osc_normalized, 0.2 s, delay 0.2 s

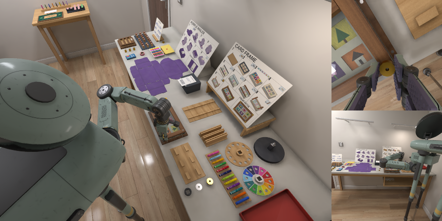R 503 -89 60, 0 0 -100, -92 -40 0, 23. Base. Camera 92 -416 920, 51 38 -77, 55 -83 -4

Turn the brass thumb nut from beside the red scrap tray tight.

[0.000, -0.002, 0.000, 0.003, 0.003, 0.704, 0.45, 0.000, 0.000, 0.000]
